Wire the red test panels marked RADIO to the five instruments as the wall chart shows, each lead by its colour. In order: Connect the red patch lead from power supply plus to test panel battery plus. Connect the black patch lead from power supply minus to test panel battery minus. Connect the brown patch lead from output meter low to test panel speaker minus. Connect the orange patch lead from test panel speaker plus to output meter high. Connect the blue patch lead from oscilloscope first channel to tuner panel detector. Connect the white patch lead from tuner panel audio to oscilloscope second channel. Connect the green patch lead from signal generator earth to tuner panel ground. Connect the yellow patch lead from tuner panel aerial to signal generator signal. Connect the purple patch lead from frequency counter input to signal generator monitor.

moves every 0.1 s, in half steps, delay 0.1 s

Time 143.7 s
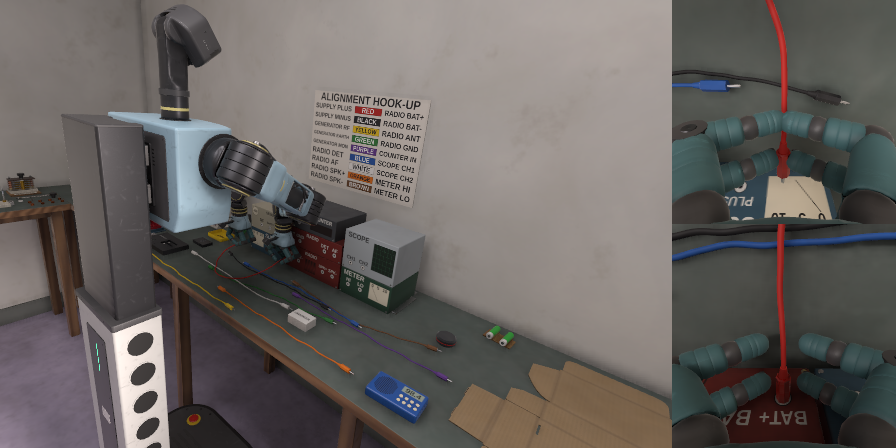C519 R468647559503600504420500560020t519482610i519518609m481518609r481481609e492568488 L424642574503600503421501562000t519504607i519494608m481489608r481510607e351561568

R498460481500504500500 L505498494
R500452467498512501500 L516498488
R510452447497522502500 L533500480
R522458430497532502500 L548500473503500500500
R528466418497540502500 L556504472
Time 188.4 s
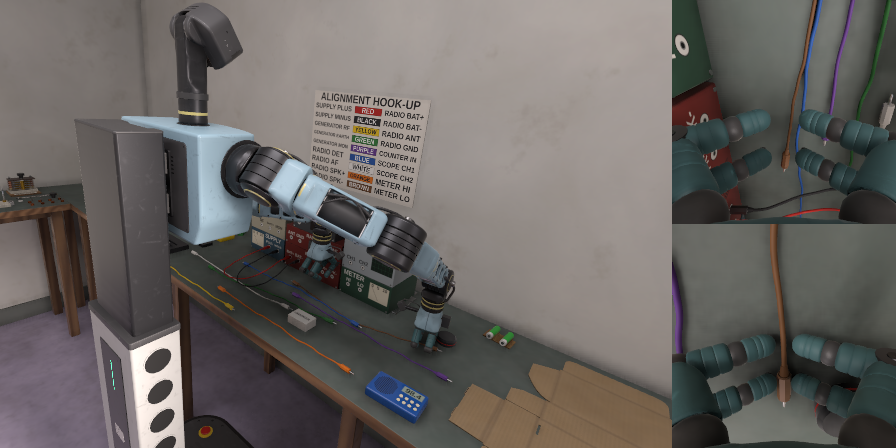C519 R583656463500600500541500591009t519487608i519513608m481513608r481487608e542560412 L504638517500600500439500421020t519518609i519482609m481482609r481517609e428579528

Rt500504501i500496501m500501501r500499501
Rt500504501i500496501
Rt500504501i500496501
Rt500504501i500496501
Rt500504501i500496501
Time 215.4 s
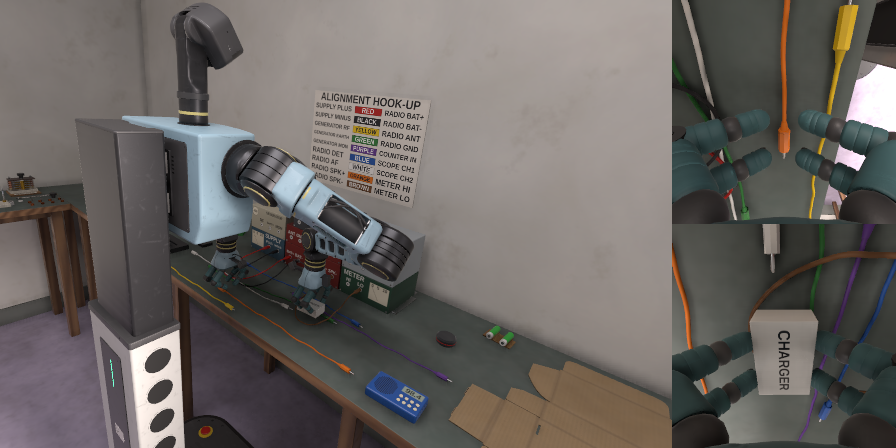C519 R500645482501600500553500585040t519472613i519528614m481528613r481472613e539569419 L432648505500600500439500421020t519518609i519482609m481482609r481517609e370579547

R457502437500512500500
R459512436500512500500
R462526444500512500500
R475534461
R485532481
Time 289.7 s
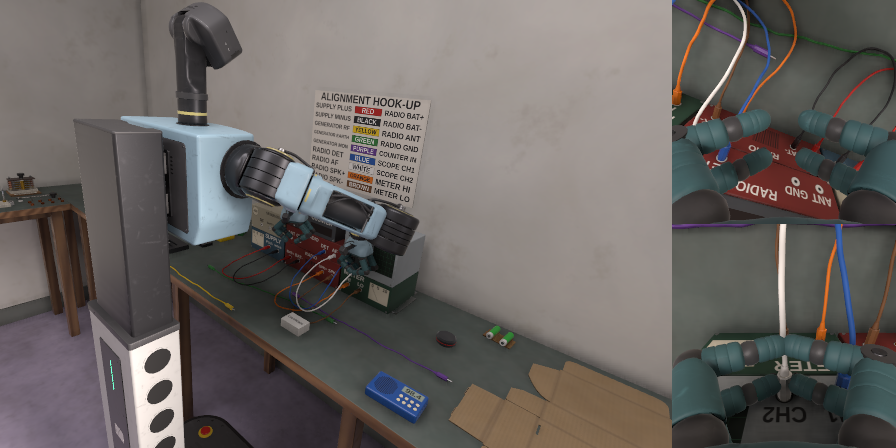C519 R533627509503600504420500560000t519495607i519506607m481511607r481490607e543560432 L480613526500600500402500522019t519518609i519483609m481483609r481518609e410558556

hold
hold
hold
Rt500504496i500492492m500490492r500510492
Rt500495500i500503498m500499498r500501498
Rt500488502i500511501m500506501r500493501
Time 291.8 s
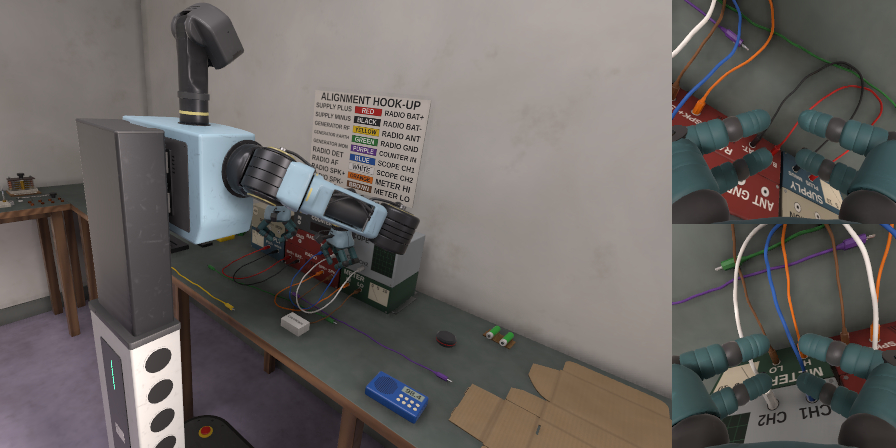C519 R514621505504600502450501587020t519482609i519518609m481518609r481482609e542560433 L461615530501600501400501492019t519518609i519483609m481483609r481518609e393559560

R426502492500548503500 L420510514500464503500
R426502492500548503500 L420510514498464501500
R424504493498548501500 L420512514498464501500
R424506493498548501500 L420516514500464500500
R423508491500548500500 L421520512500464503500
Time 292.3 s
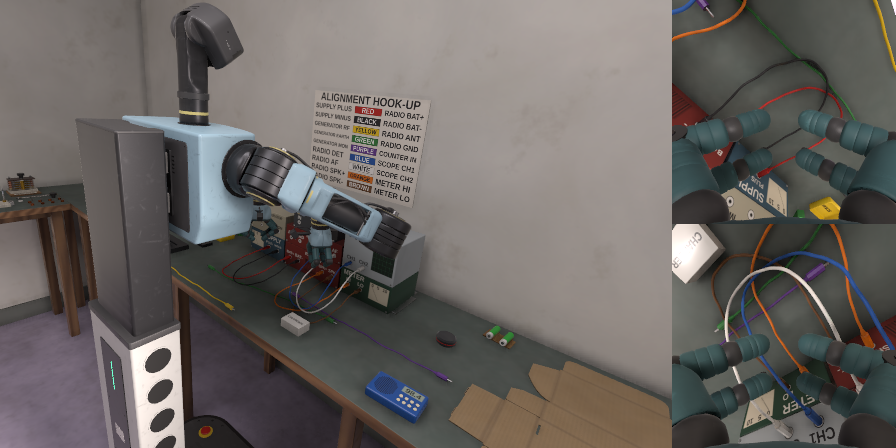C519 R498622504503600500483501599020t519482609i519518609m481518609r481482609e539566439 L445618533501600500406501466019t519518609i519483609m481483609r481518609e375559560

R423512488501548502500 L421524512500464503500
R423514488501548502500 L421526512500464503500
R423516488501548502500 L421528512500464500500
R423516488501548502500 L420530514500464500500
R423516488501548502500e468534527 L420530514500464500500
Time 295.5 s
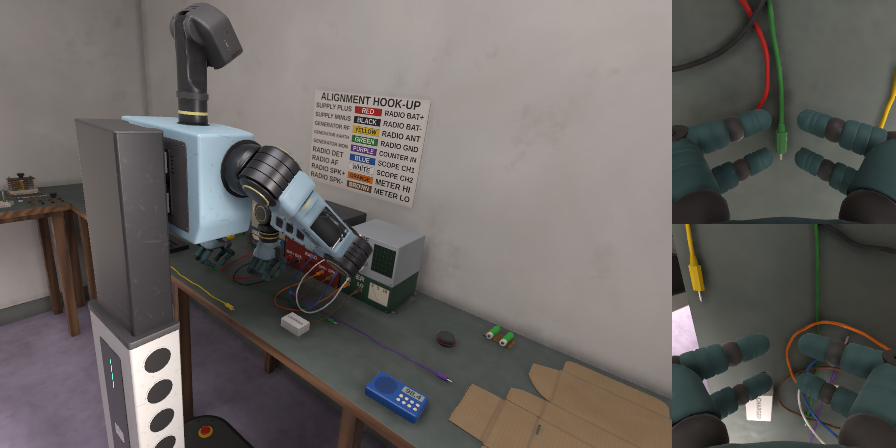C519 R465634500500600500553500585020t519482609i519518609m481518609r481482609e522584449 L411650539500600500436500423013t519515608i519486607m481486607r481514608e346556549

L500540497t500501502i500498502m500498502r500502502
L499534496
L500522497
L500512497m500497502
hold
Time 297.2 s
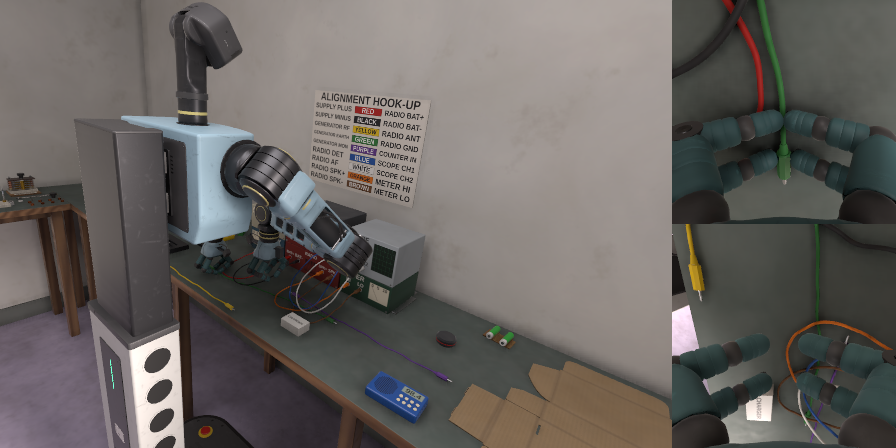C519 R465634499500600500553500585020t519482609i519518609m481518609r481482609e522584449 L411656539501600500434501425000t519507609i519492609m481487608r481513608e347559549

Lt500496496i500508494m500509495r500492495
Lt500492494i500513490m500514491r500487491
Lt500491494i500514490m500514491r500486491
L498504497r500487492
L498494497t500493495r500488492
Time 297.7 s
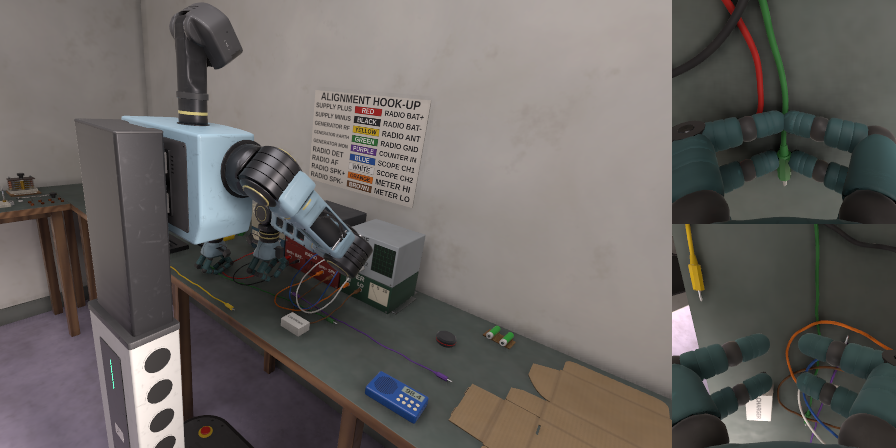C519 R465634499500600500553500585020t519482609i519518609m481518609r481482609e522584449 L411656539501600501434501425000t519505607i519494607m481489607r481511607e347559549

L498478497
L499460498
L499448498t500492494r500487491
L500450497
L500460497
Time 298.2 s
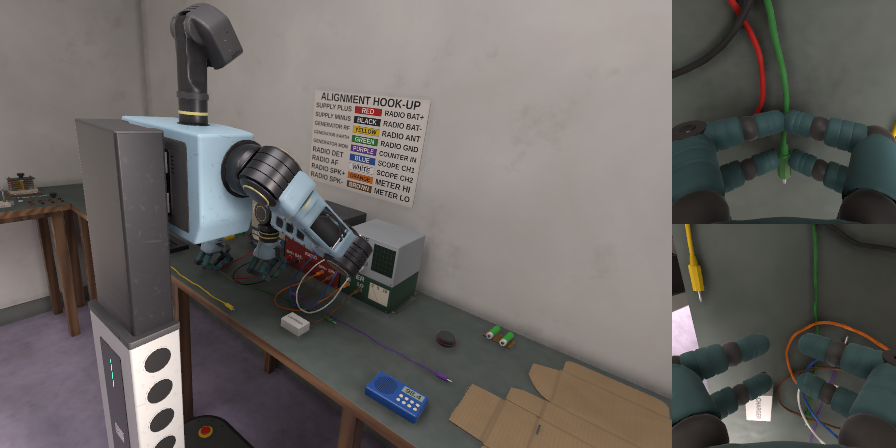C519 R465634500500600500553500585020t519482609i519518609m481518609r481482609e522584449 L410650539500600501434501425000t519505607i519494607m481489608r481511607e345556548

L500474497m500513490
hold
hold
hold
hold
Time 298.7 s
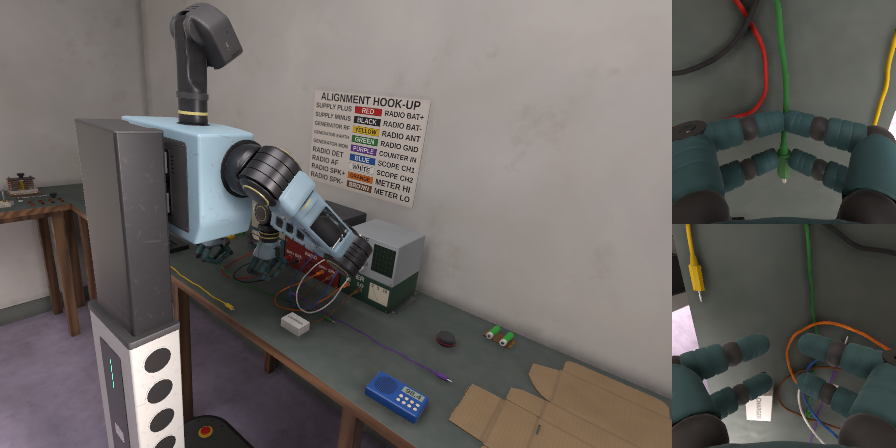C519 R465634500500600500553500585020t519482609i519518609m481518609r481482609e522584449 L410646539500600500434501425000t519505608i519494607m481489608r481511608e344554548

hold
hold
hold
R500502497 L485496497500494500500
R499502498 L467494493500486500500
R499504498 L441490489498478501500
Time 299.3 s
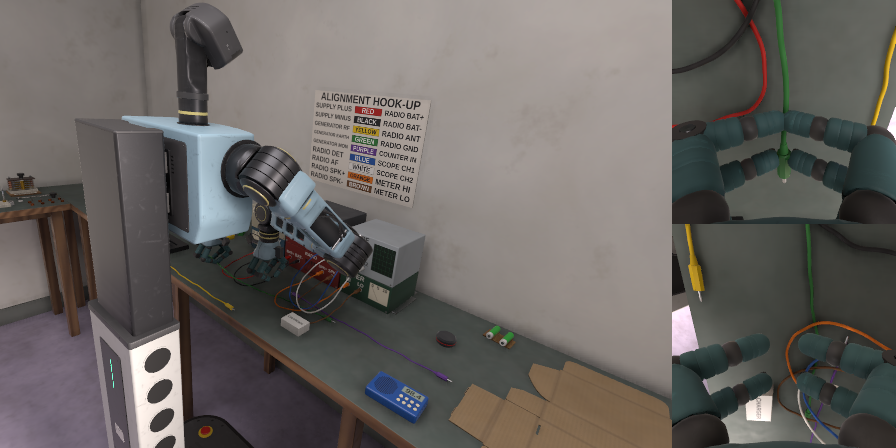C519 R465634500500600500553500585020t519482609i519518609m481518609r481482609e522584449 L408645539500600500436501423000t519505608i519494607m481489608r481511608e342553547

R497506500 L422488487498472501500
R497508500500498500500 L409486489498470501500
R497510502500496500500 L403486491500470500500
R497512502 L399486497500474500500
R496514505500496500500 L397488501501478502500
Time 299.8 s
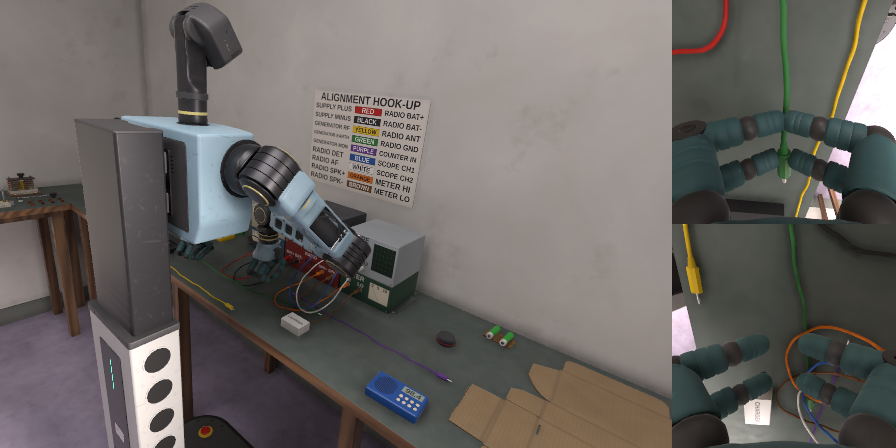C519 R464636500500600500552500586020t519482609i519518609m481518609r481482609e521584449 L390643538500600500453500412000t519505608i519494607m481489608r481511608e331539539

R495514504500494500500 L398488505500484503500
R494516505500492500500 L399490509498488501500e473432448
R492522506503492500500 L402492520500490500500e475438448
R492526509503492500500 L404494526
R490530510501490502500 L411496535
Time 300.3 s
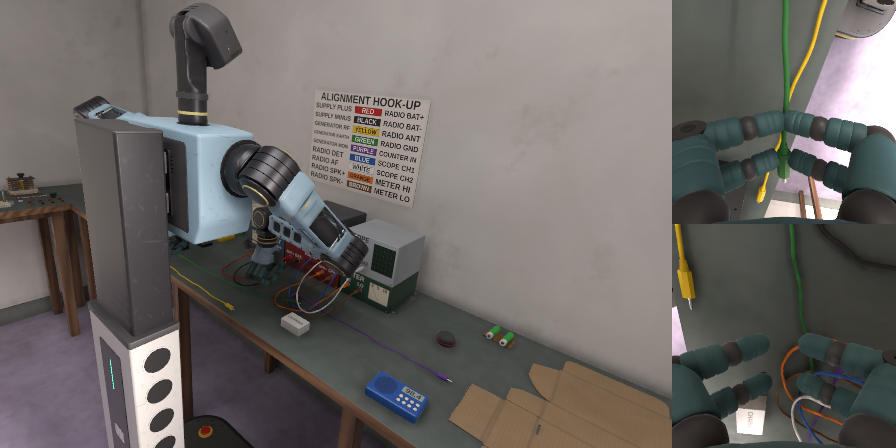C519 R463641502501600500547500588020t519482609i519518609m481518609r481482609e519585450 L367641541500600500462500407000t519505607i519494607m481489608r481511608e325525528

R489532511501490502500 L422496537
R490532513500488500500 L446498534
R491530512500490500500 L468498524
R495520506
hold
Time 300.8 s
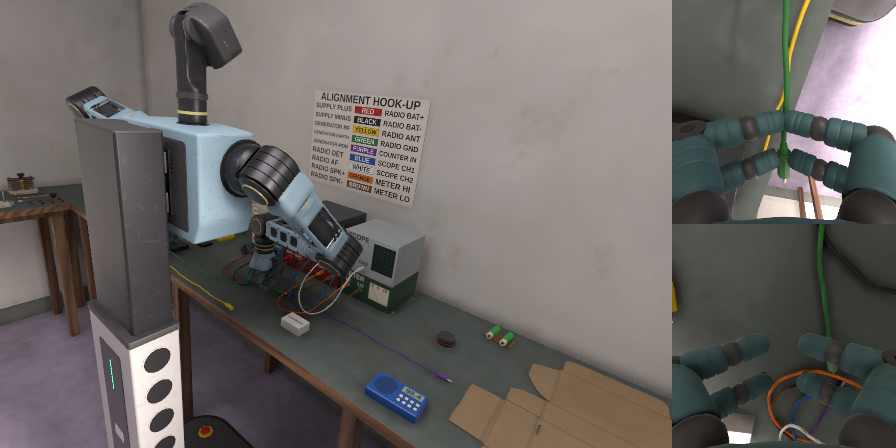C519 R461647505500600499541501591020t519482609i519518609m481518609r481482609e516586453 L358641547500600500462500407000t519505607i519494607m481489608r481511608e325520526

R500502497503498500500
L500498497
hold
hold
R505500506500496500500
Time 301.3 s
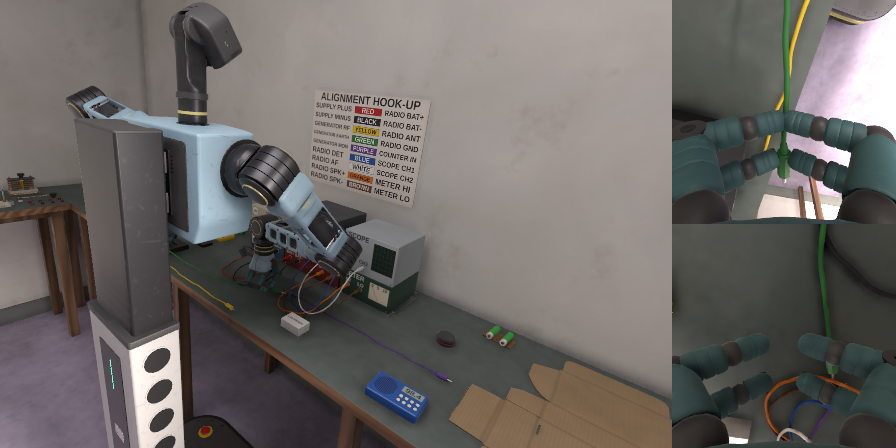C519 R461647505500600500540500592020t519482609i519518609m481518609r481482609e517586452 L358641547500600500462500407000t519505607i519494607m481489608r481511608e325520526

R509502516500490500500
R515502526500482500500
R518502534500478500500
R521502537501476502500
R521502537501476502500
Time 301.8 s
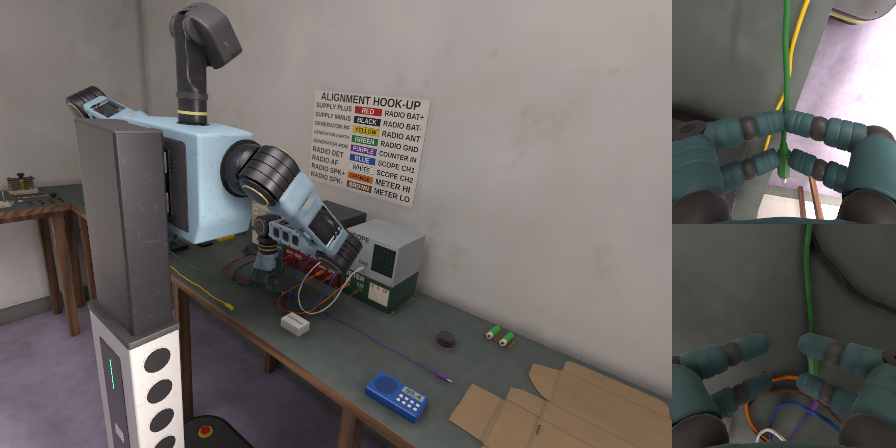C519 R464648511500600500527500596020t519482609i519518609m481518609r481482609e517584455 L358641547500600500462500407000t519505607i519494607m481489608r481511608e325520526

R519502531501480502500
R515502523500484500500
hold
hold
hold
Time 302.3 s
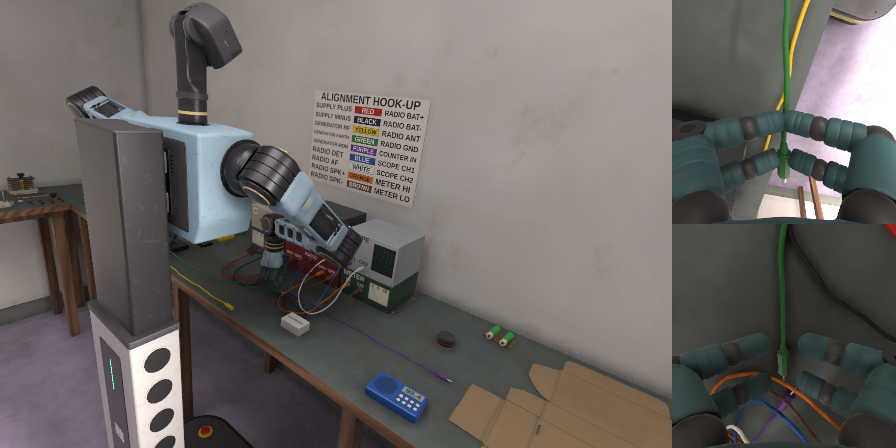C519 R467648515500600500519500598020t519482609i519518609m481518609r481482609e516583458 L358641547500600500462500407000t519505607i519494607m481489608r481511608e325520526

hold
R500512497500498500500
R498524497501496502500e497502502
R498538497
R498542497
R500536497502500499500
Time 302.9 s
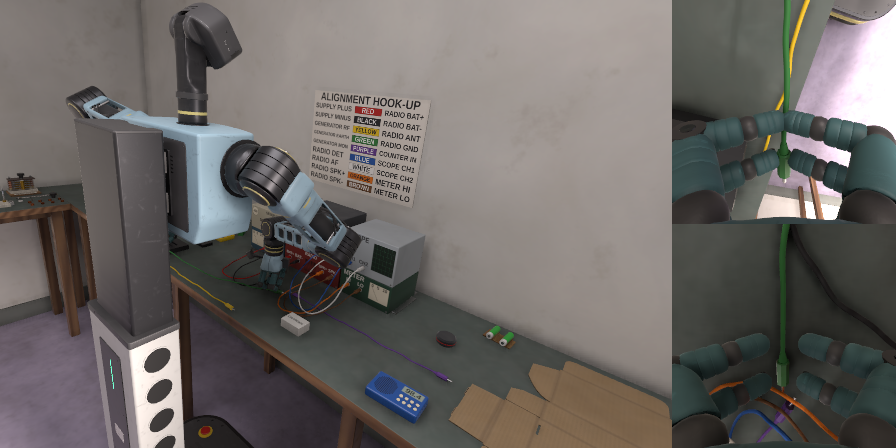C519 R466653515499600500517500599020t519482609i519518609m481518609r481482609e515583458 L358641547500600500462500407000t519505607i519494607m481489608r481511608e325520526

R500528497
R500516497
Ri500500501
R500512497m500500501r500500501
hold
Rm500500502r500499502
Rt500499502i500500502
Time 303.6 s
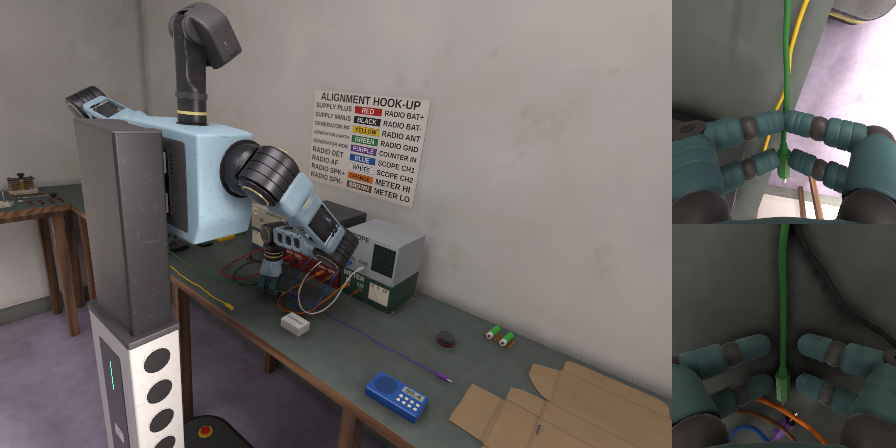C519 R466655515500600501517499599018t519483608i519517608m481517608r481483608e515584458 L358641547500600500462500407000t519505608i519494607m481489608r481511608e325520526

Rt500504501i500496501m500496501r500504501
hold
Rt500504501i500496501m500496501
Rt500504501i500496501m500496501r500504501
Rt500504501i500496501m500496501r500504501
Rt500504501i500496501m500502501r500498501
Rt500504501i500496501
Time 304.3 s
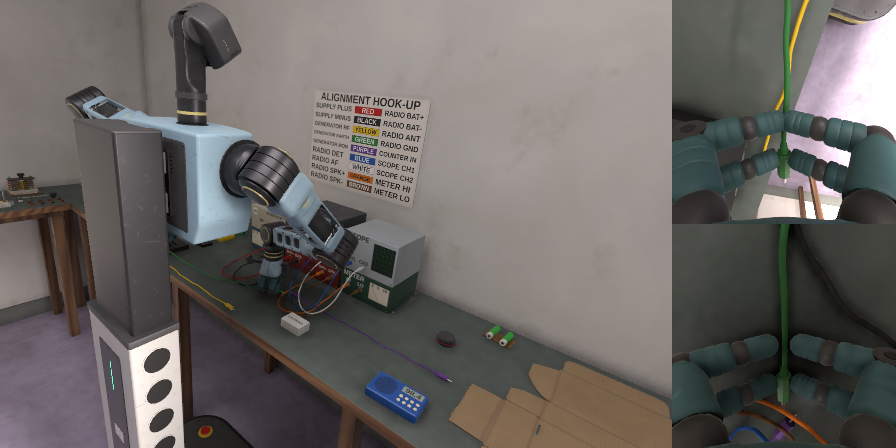C519 R466656515500600501517499599005t519490608i519511608m481512608r481488608e515584458 L358641547500600500462500407000t519505608i519494607m481489608r481511608e325520526

Rt500504501i500496501
Rm500502502r500498502
Rt500504502i500496502
Rt500501500i500498499m500498500r500502500
Rt500504497i500493495m500492496r500508496
Rt500507494i500487490m500487491r500513491
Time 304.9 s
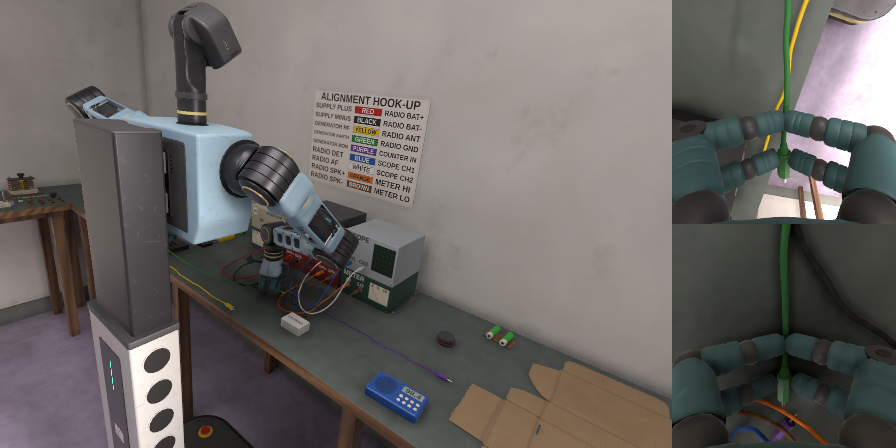C519 R466656515500600501517499599000t519494607i519508607m481512607r481488607e515584458 L358641547500600500462500407000t519505608i519494607m481489608r481511608e325520526

Rt500508494i500487490m500487491r500513491
R502502496
R502488496
R502470496
R502450499
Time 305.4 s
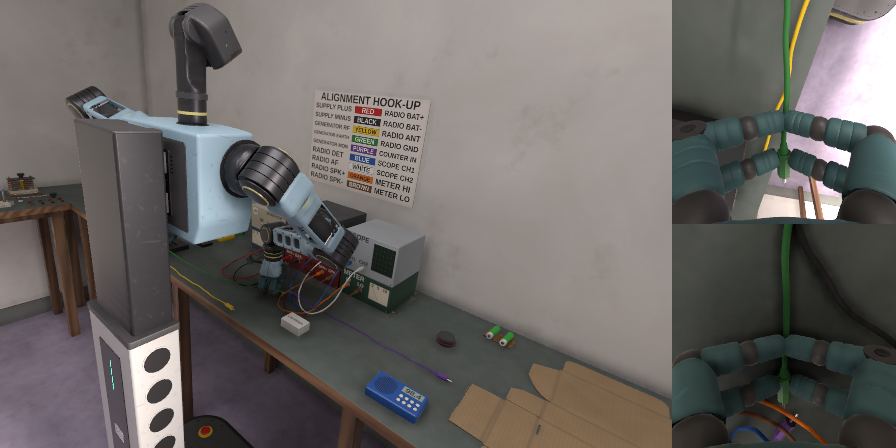C519 R466653515500600501517499599000t519495607i519507607m481511607r481489607e515584458 L358641547500600500462500407000t519505608i519494607m481489608r481511608e325520526

R500446497
R500452497i500488491
R500466497
hold
hold
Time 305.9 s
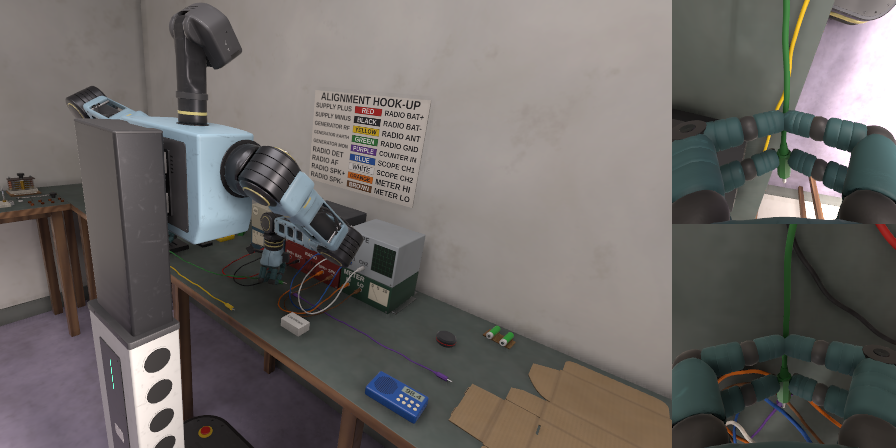C519 R466646515500600501517499598000t519495607i519506607m481511607r481489607e517582458 L358641547500600500462500407000t519505608i519494607m481489608r481511608e325520526

Rm500488492
hold
hold
R492488486t500509494i500486489m500486490r500514490 L497498492t500491493i500514488m500515488r500485488
R482478473t500509493i500486488m500486489r500514489 L493498488
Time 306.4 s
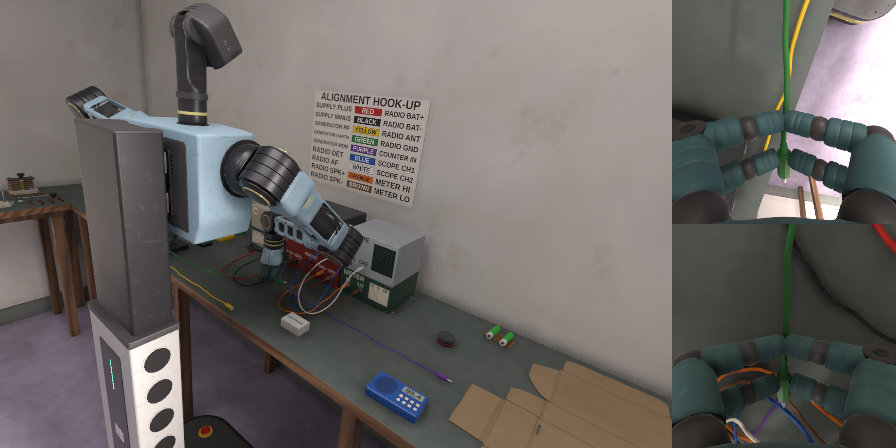C519 R466645515500600500517500599000t519495607i519506607m481511607r481489607e517582458 L358641547500600500462500407000t519505608i519494607m481489608r481511608e325520525

R469468456 L493494488
R458460442m500485488r500515488e505500494 L497484492500502500500
R453440435500498500500t500509493i500486488 L504456499i500514488
R455418441500496500500 L515426506500506500500
R473400468498490501500 L533404513500514500500
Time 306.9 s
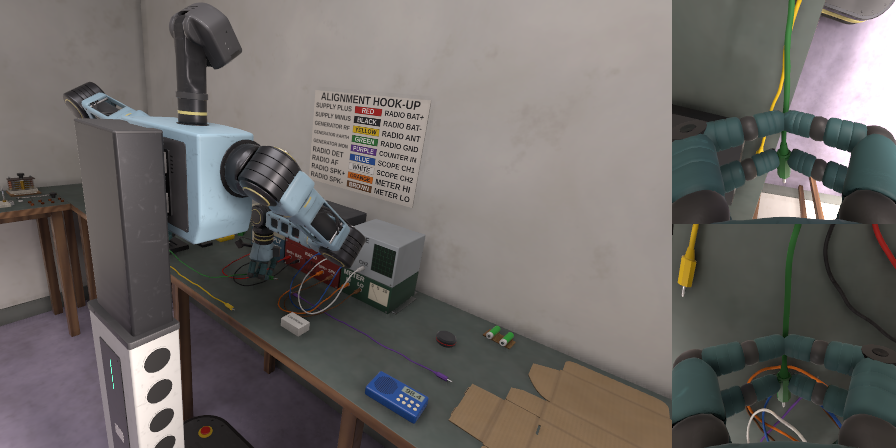C519 R458635504500600501516499599000t519495607i519506607m481510607r481489607e519582457 L358635547500600500461500408000t519505608i519494607m481490608r481511608e325515522

R492396499497486500500 L551396517500526500500
R512412531497478500500 L572412525500536500500e501484484
R523432553499474498500 L588432533500544500500
R525448559499472498500 L595450535500546500500
R523456556499472498500 L593456532501548502500
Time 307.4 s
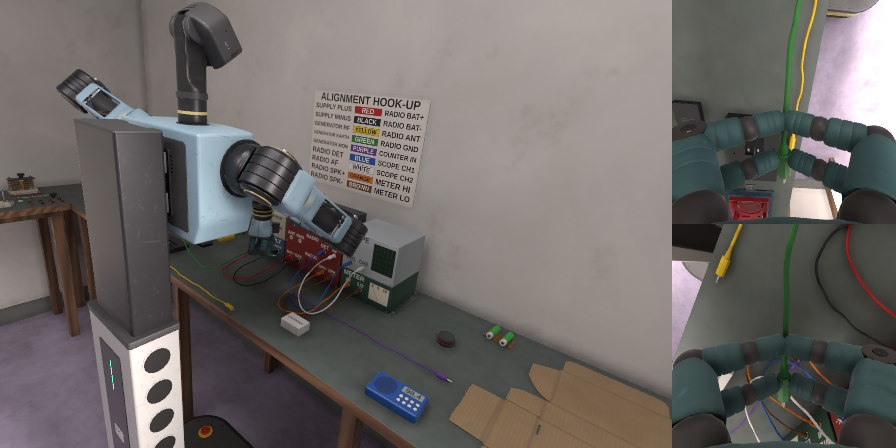C519 R459618510500600500502500600000t519495607i519506607m481510607r481489607e519575464 L372618552499600500440500420000t519505608i519494607m481490608r481511608e325512520

R518460547500472500500e507454535 L589460525501548502500
R514460537502472499500e510444535 L583460517501548502500
R510460533502472499500e507448532 L580460509502548499500
R506460528502472499500 L574460504502546499500
R501462524502472499500 L568462500502546499500
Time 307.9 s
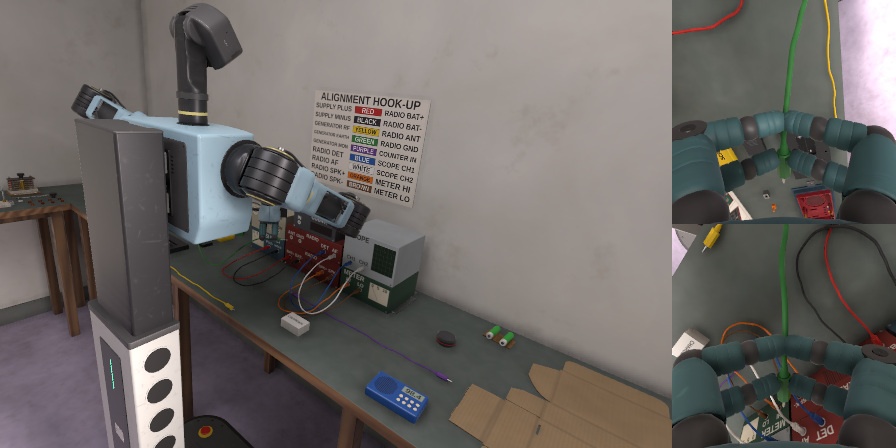C519 R462610519501600500481500598000t519495607i519506607m481510607r481489607e520565470 L389610557499600501416499446000t519505608i519494607m481490608r481511608e327521529

R499462521502472499500 L566462497500548500500
R495464516502472499500e497460522 L564464494500548500500
R493464513500472500500e499456521 L563464490502548499500
R492470509500472500500e497458520 L559470488503546500500
R490474507500472500500 L555474486503546500500
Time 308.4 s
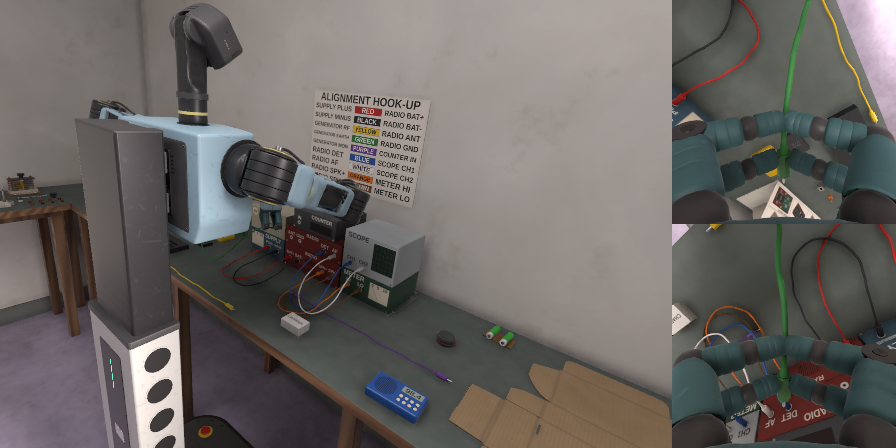C519 R461602523502600501461500592000t519495607i519506607m481510607r481489607e519558475 L403602556499600502403500477000t519505608i519494607m481490608r481511608e330530538

R490484507502472499500 L553484487503548500500
R493494510502472499500 L551494491500548500500
R501506517502472499500 L556506500500548500500
R508516524500472500500 L560516509500546500500
R514528532500472500500 L565528519502546499500
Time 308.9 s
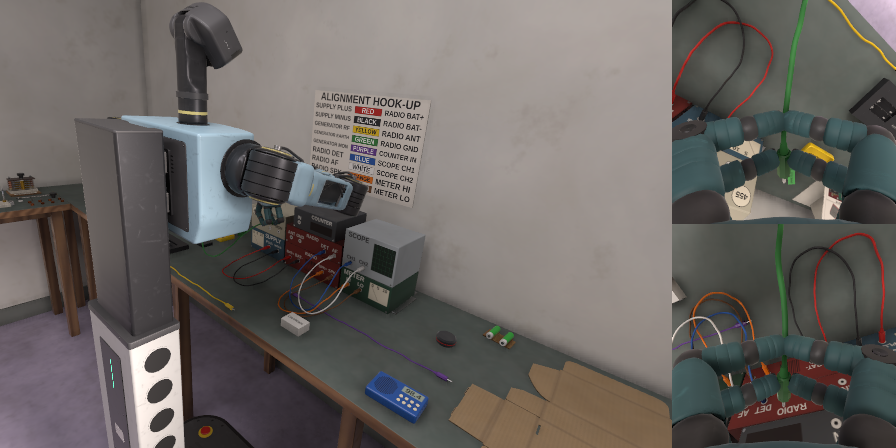C519 R460602526502600502443500582000t519495607i519506607m481510607r481489607e518555477 L414602555500600502401499512000t519505607i519494607m481490608r481511608e338543546

R518538537502472499500 L564536524502546499500
R520548540503472500500 L563546527502548499500
R524554542503472500500 L562552528503548498500
R530568545503472500500 L558558529503546498500
R535578552503474500500 L549560528503542498500
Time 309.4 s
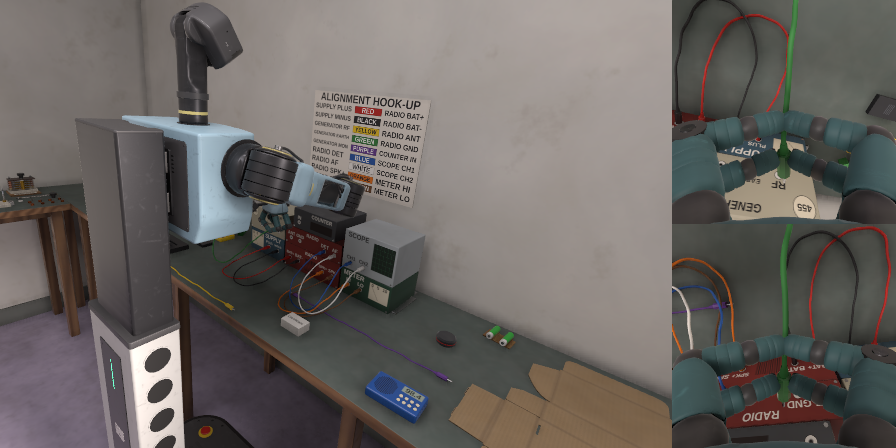C519 R465612535502600502428500569000t519495607i519506607m481510607r481489607e516557478 L427611562501600502411500545000t519505607i519494607m481490608r481511608e351556552

R536582550503478500500 L537554522502536499500
R534574544503484500500 L525546516502528499500
R527560532503490498500 L514534512503518498500
R520542523503494498500 L506524505503512498500
R513524513
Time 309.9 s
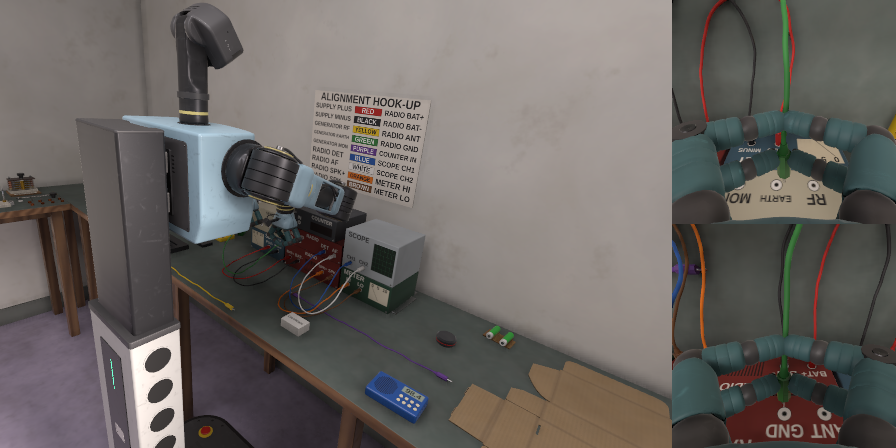C519 R471626545502600503420500560000t519495607i519506607m481510607r481489607e511561479 L433621566503600503421500561000t519505607i519494607m481490608r481511608e356561553

R506512505503498500500 L502506499
hold
hold
R500498497 L500498497
hold
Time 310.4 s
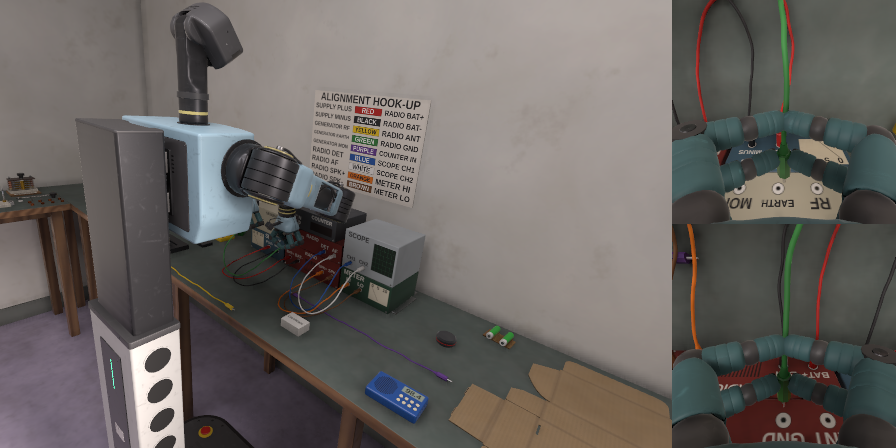C519 R472628546502600504420500559000t519495607i519506607m481510607r481489607e511562479 L433622566503600503422500562000t519505607i519494607m481490608r481511608e356562553

hold
R505492504
R510488510
R514488515
R513494513
R513500513
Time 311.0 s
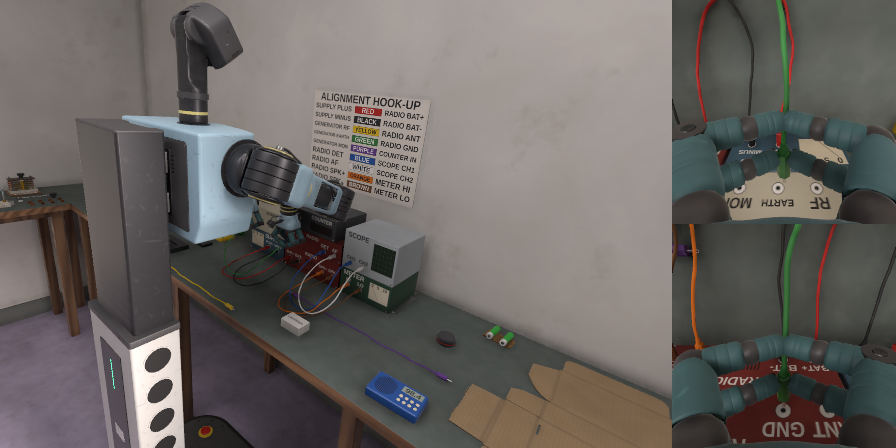C519 R474627548502600503420500559000t519495607i519506607m481510607r481489607e510561480 L433622566503600503422500562000t519505607i519494607m481490608r481511608e356562553

R511504511
R510502510
R510500510
R510498510
R513498513
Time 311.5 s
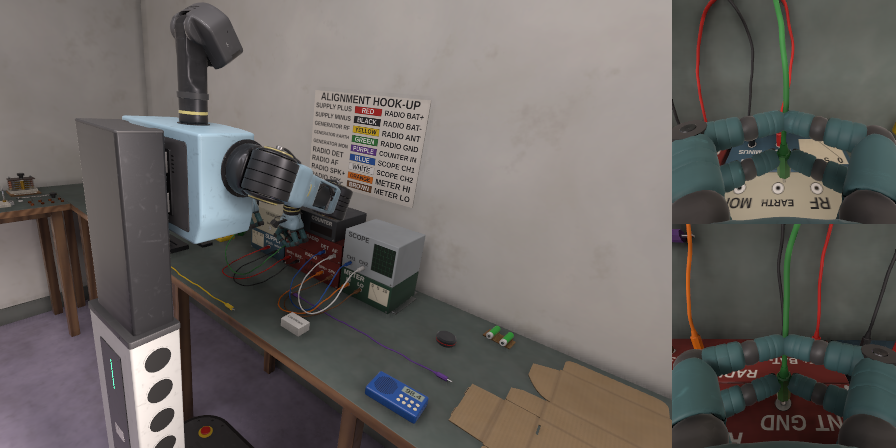C519 R475627551502600503420500559000t519495607i519506607m481510607r481489607e509561481 L433622566503600503422500562000t519505607i519494607m481490608r481511608e356562553

R515498516
R515500516
hold
hold
R506500501
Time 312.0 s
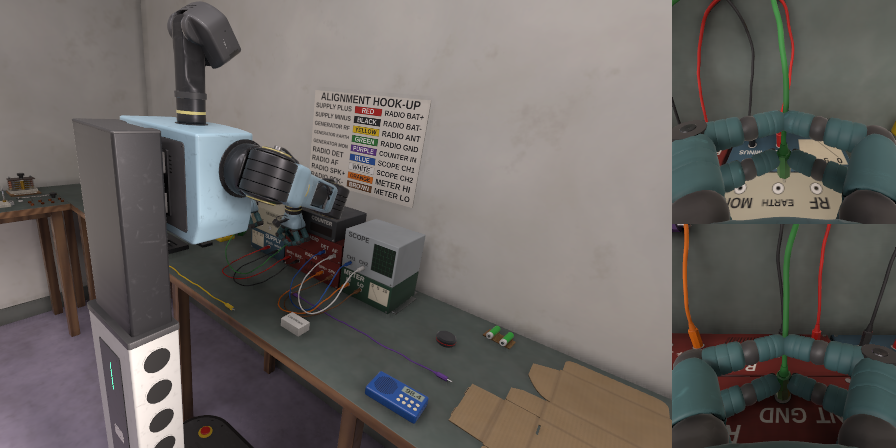C519 R477627553502600504420500559000t519495607i519506607m481510607r481489607e507560482 L433622565503600503422500562000t519505607i519494607m481490608r481511608e356562553

R497498492
R497498490
Ri500486488
L499498496501500502500
hold
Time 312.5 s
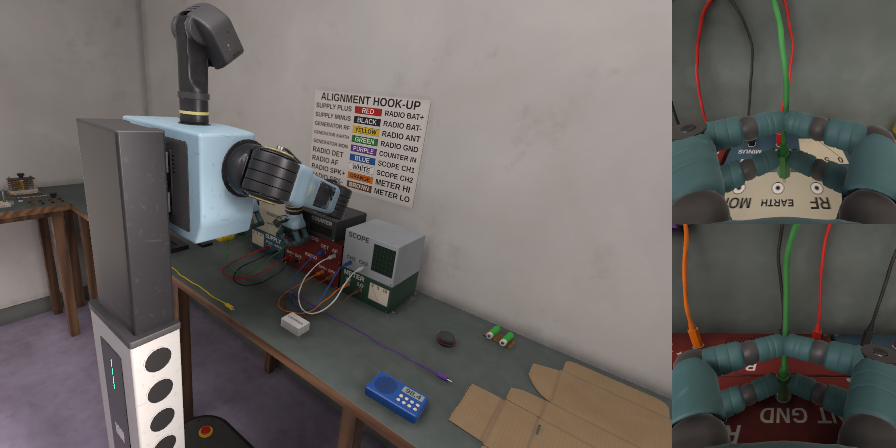C519 R477627552502600504420500559000t519495607i519506607m481510607r481489607e508561481 L433622566503600503422500562000t519505607i519494607m481490608r481511608e356562553

hold
L499496496500500500500
R499498496
hold
hold
hold
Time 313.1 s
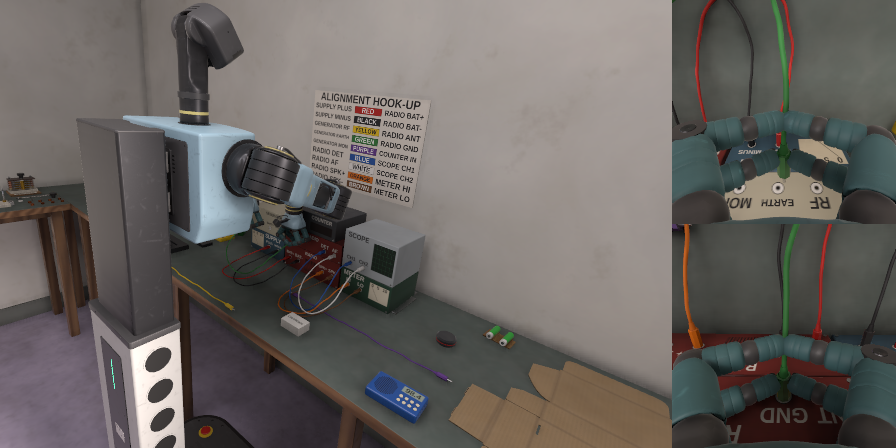C519 R477627552502600504420500559000t519495607i519506607m481510607r481489607e508561481 L433622566503600503422500562000t519505607i519494607m481490608r481511608e356562553

Rt500508493i500487489m500486489r500514489
Rt500502497i500494494m500493494r500508494
Rt500492501i500506500m500502500r500498500
Rt500488502i500512502m500507502r500493502
Rt500488502i500513502m500507502r500493502
Rt500492501m500507501r500493501
Rt500497500i500504500m500503500r500497500
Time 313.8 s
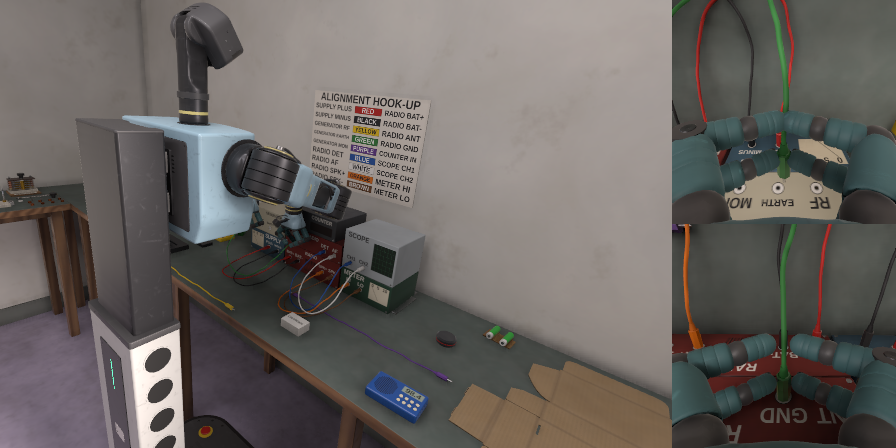C519 R477627552502600504420500559016t519483609i519516609m481516609r481484609e508561481 L433622566503600503422500562000t519505607i519494607m481490608r481511608e356562553

Rm500501500r500499500
R499494496t500501500i500499500r500501500
R496478491
R492464483500502500500 L500500497
R492452473498510501500 L504500499
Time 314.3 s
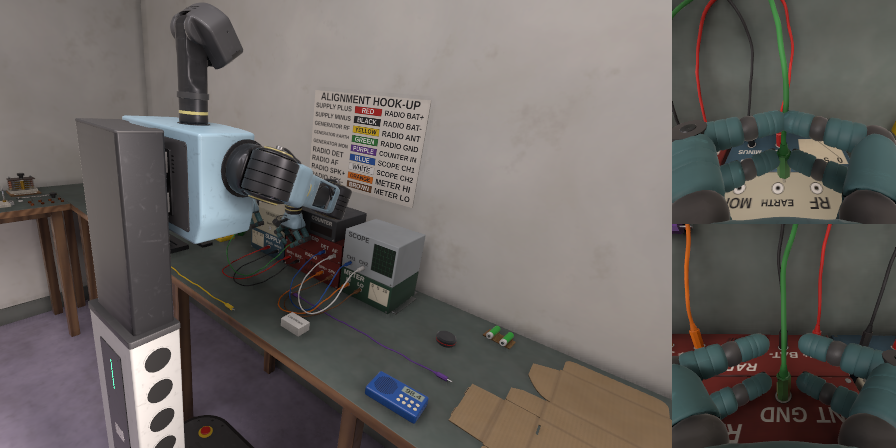C519 R476624551502600504420500560019t519482609i519518609m481518609r481482609e509560481 L433622566503600503422500562000t519505607i519494607m481490608r481511608e356562553

R495452461498520501500 L507500500
R498458448497532502500 L513500500
R499466440496540501500 L517502502
R500470434495542504500 L519506505
R499472436495542504500 L519512511
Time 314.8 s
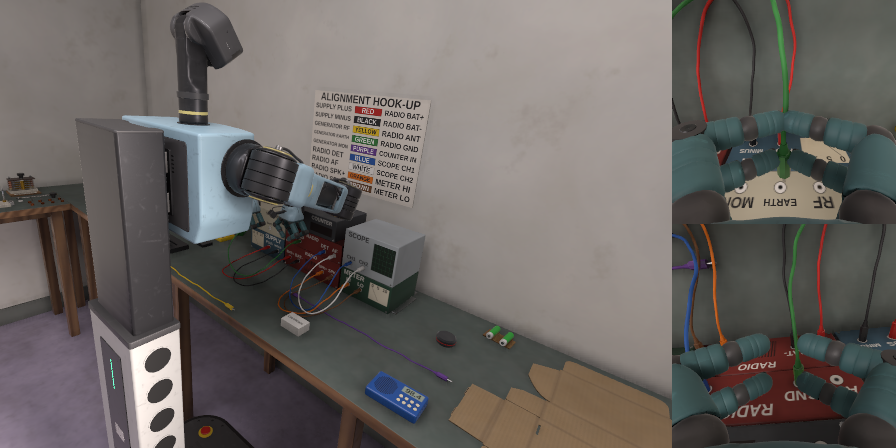C519 R475616541502600502434499575019t519483609i519517609m481518609r481482609e517559476 L435622567502600503422500562000t519505607i519494607m481490608r481511608e359563553

R498476441497538502500 L519520515
R497480450497532502500 L518524517
R498486461497524502500 L515524516
R498492471497518502500 L510518513
R499496483 L506510505
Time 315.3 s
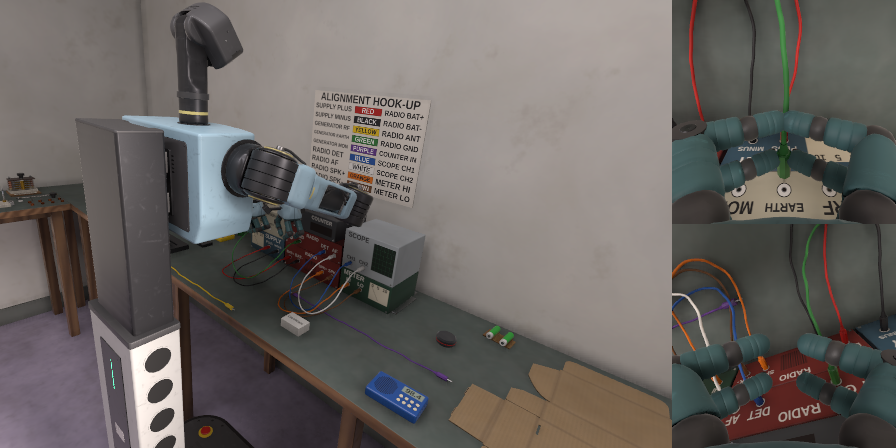C519 R475612532500600501452499588019t519483609i519517609m481518609r481482609e522561471 L439627570502600503422500562000t519505607i519494607m481490608r481511608e363566554

hold
R501498494
hold
hold
L505494504
L510492510
